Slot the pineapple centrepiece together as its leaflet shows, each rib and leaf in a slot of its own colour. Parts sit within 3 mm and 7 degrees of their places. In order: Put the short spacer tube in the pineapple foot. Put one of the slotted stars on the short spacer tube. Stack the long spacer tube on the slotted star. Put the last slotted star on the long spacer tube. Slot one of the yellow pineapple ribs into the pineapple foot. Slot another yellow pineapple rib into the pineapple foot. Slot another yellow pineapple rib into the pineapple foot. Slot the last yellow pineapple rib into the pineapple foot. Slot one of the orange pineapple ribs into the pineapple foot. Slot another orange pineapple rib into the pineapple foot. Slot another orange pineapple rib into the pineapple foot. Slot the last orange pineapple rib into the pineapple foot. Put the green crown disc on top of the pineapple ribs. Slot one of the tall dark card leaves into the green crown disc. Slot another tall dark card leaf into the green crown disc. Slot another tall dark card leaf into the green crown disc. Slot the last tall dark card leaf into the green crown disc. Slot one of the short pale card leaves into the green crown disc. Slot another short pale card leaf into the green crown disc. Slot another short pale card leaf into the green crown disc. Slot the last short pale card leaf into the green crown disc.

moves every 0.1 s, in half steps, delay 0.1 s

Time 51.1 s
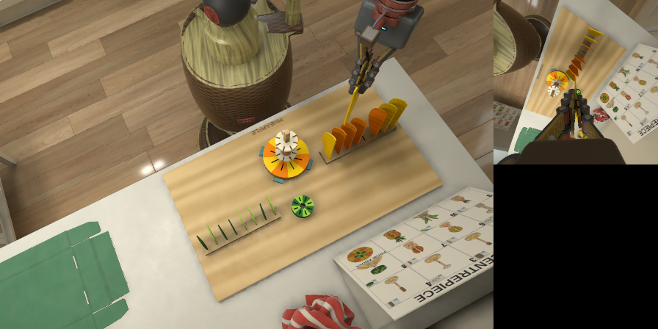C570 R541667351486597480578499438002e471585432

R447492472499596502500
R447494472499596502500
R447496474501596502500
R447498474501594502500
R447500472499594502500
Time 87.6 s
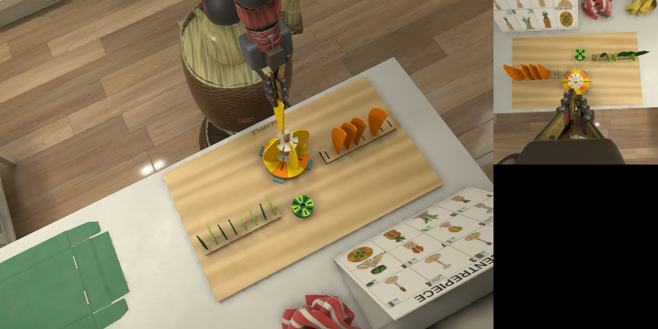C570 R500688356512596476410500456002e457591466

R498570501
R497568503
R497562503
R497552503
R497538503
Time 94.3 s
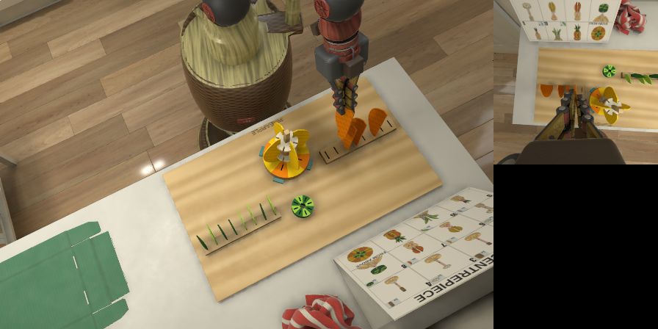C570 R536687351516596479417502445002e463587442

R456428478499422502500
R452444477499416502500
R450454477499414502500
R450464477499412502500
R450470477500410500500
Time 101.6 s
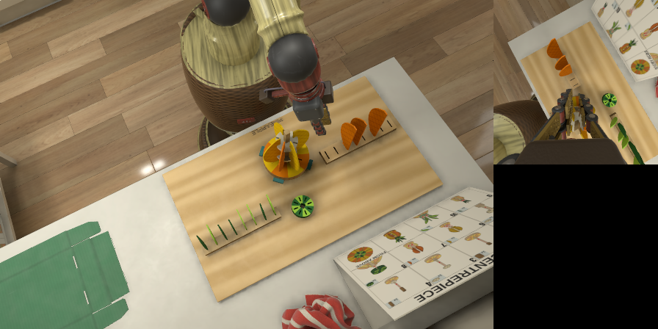C570 R526699345526596499491501400013e470587432

R547506527501576498500
R543510526501574498500
R541514525501570498500
R539516525501566498500
R534530521501556498500
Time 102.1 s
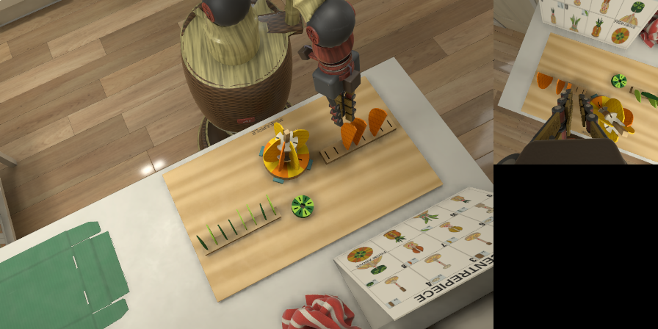C570 R539702351519597482429501430013e468587436

R525546517501542498500
R512554511501524498500
R501552504
R497542503
R497528503
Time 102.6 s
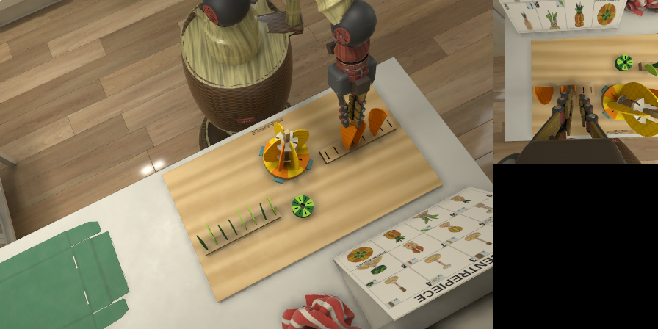C570 R545715355512597477410501456013e474588430

R497512503501500498500
hold
hold
hold
R498496501500500500487
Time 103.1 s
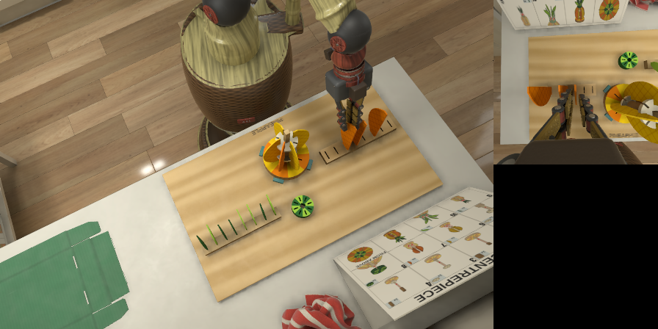C570 R545719355513596477410502456013e475589428

hold
hold
hold
hold
hold
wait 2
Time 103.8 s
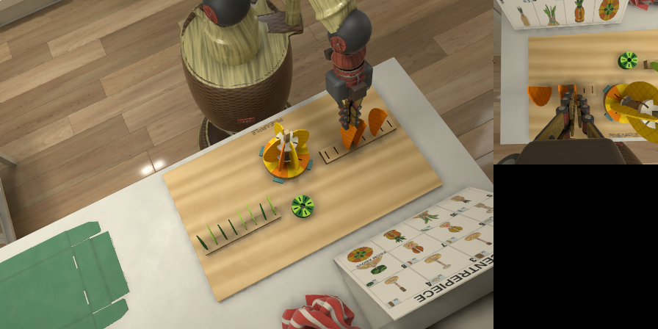C570 R545719355513597477410502456003e475589428

hold
hold
R498494501
R498480501
R498460501
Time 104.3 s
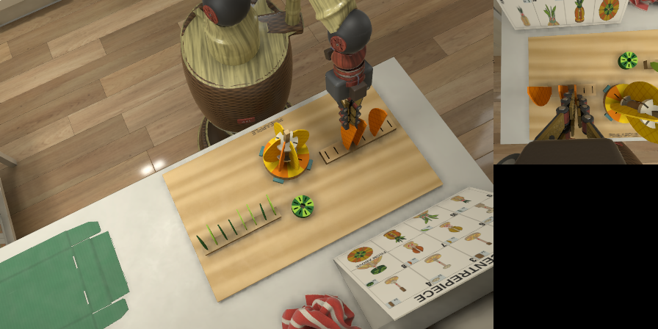C570 R545718355513597477410502456002e475589428

R499432502
R498408501
R496386499500506500500
R492378498500514500500
R486382492500534500500
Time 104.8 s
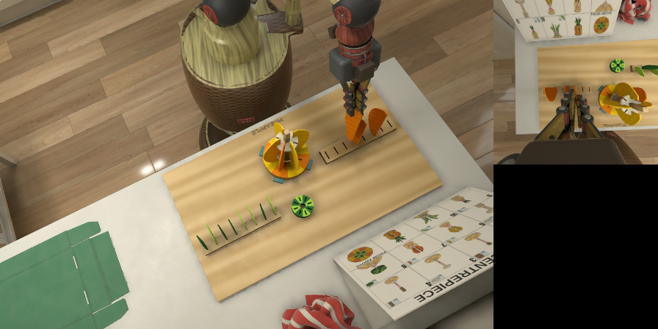C570 R544696355513596477409502459002e468587436

R478396488499552502500
R471414484501568502500
R467428483501580502500
R463442482499586502500
R461452482499590502500
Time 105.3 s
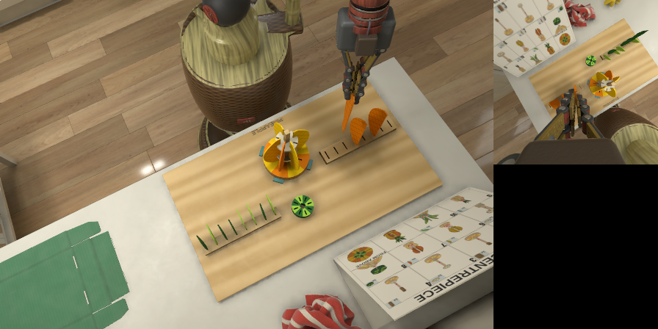C570 R538673351498597474401502513002e464585439

R459462483499590502500
R461470484499590502500
R461476482499590502500
R461480482501590502500
R461486484501590502500
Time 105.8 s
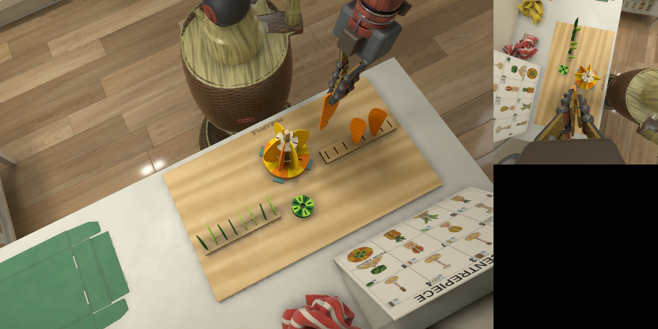C570 R529664346480597484442501582002e471585433

R461490484499588502500
R462494486499586502500
R466500487499580502500
R472514489501566502500
R479530492500548500500
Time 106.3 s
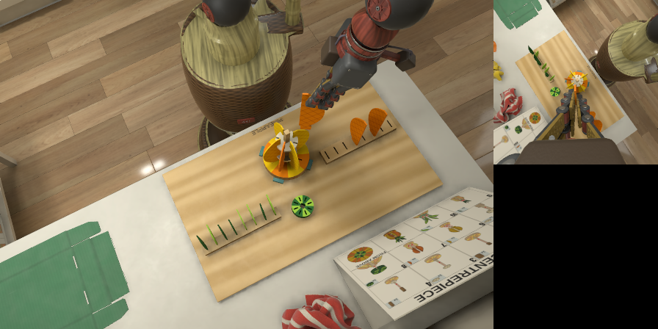C570 R520664341474596504516500599002e477585423

R488548499500526500500
R493556502
R497548503
R499530502
R498512501
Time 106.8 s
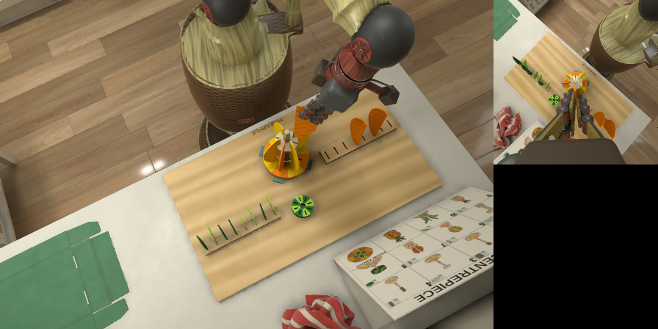C570 R518676340474596509532499595002e479587419

hold
hold
hold
R499516502
R499532502
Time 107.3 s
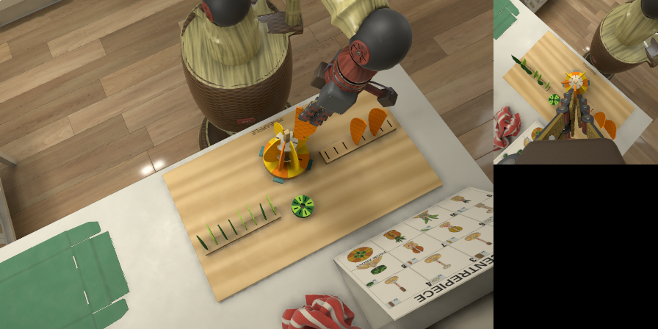C570 R518678340474596509532500595002e479587419

R498536501
R498528501
R497522503
R497524503
R498542501
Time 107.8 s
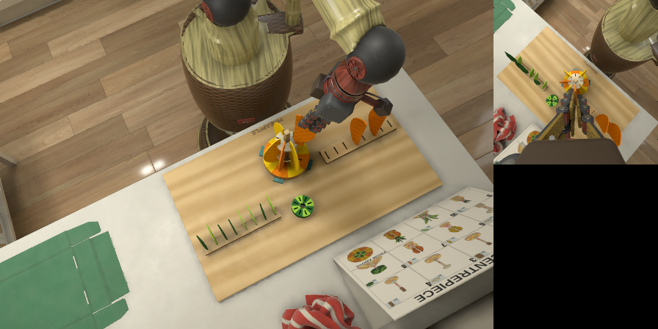C570 R518686340474596509532500595002e481588417

R498560501
R498568501
R498566501
R497560503
R497552503
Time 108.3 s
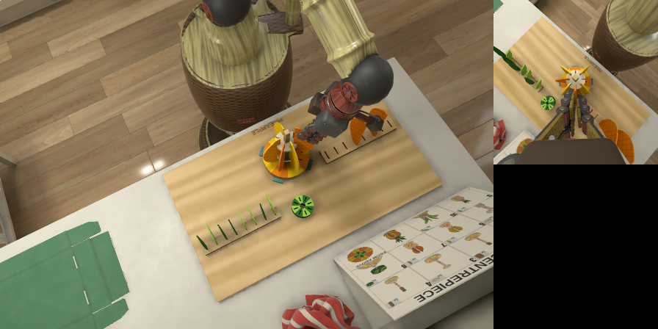C570 R518703340474596510532499595002e484590412

R499538502
R499526504
R497510503
R498500501
Re504490491
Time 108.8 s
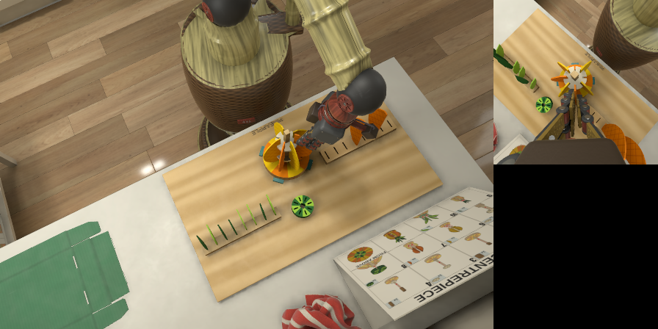C570 R518712340474596509532500595002e486592409

hold
hold
hold
R497500503
R497504503
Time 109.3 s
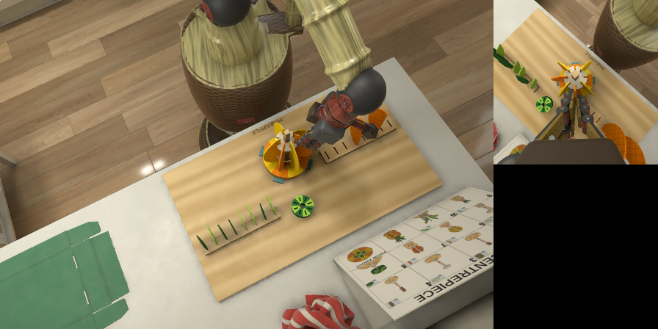C570 R518712340474596509532500595002e486591409

R498508501
R498514501
R498518501
R498516501
R498508501
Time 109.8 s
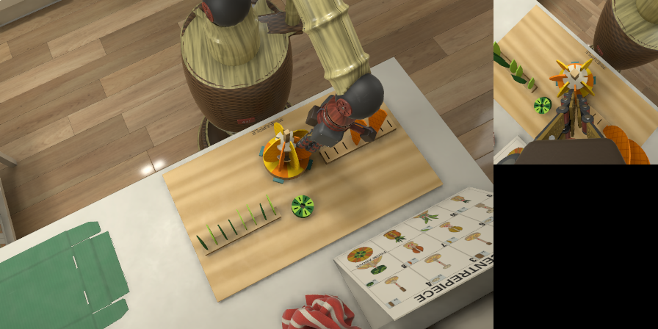C570 R518716340474596509532500595002e487592407

hold
hold
R498498501500500500510
R498498501500500500507
hold
hold
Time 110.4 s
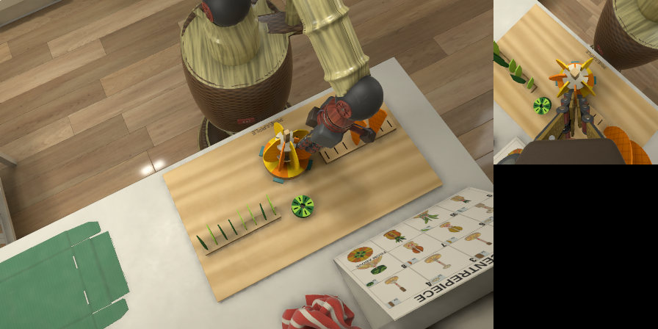C570 R518716340474596509532500595002e488593406

hold
hold
hold
hold
hold
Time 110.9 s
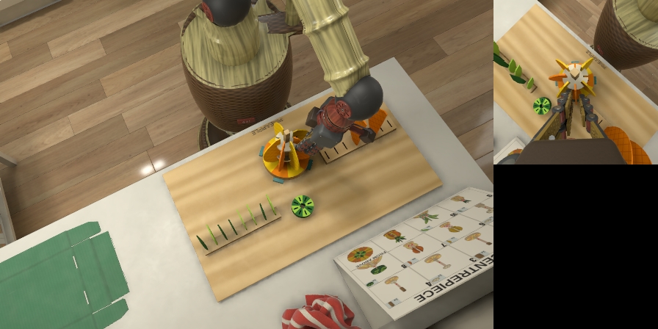C570 R518717340474596509532500595013e488593406

R498474501
R499452502
R501432504498494499500
R504432507500486500500
R515448512500462500500
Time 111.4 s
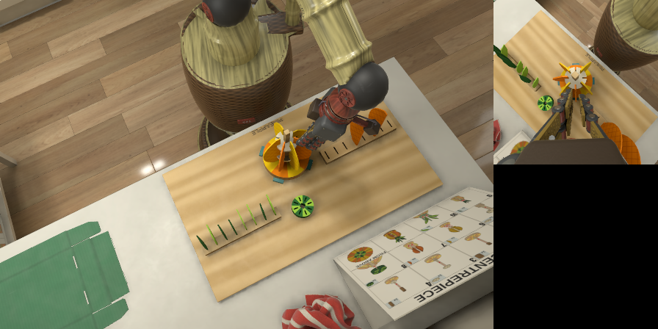C570 R519707340474596507529500596013e485591410

R529472516500436500500
R538486520500420500500
R540490523500414500500
R540492523500414500500
R539494525501414498500
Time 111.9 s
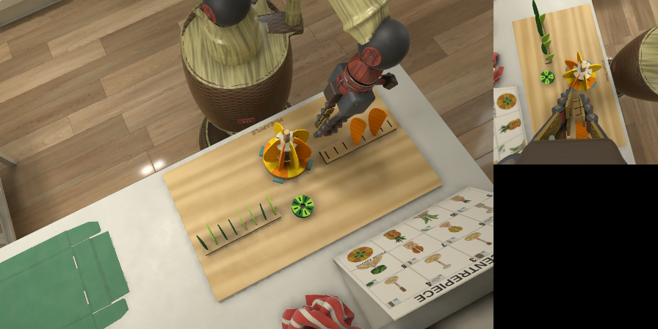C570 R527701345474596490466500594013e482588420

R539496525501412498500
R541498523501412498500
R541498523501412498500
R541500523501414498500
R541502525501414496500
